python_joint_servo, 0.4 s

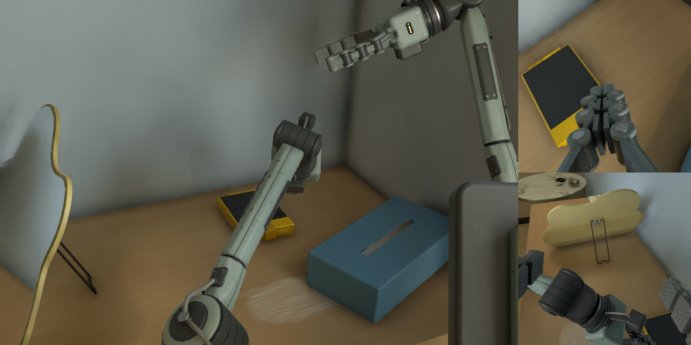R joints 97 6 1 47 67 -104 156, 698 -65 400, 25 89 -38, 91 -35 -21, 116. L joints 87 5 -60 60 -125 73 22, 794 -78 123, 62 -32 -71, -46 -89 0, 0. Torso joints 191. Camera -93 397 677, 81 -37 -46, -41 -91 1
right.servo_j([1.689, 0.105, 0.022, 0.825, 1.175, -1.811, 2.723])
right.gripper.move(0.116)
left.servo_j([1.524, 0.089, -1.042, 1.052, -2.185, 1.274, 0.379])
left.gripper.move(0.000)
torso.move(0.191)

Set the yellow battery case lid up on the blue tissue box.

left.servo_j([1.542, 0.030, -1.090, 0.916, -2.295, 1.257, 0.537])
left.gripper.move(0.053)
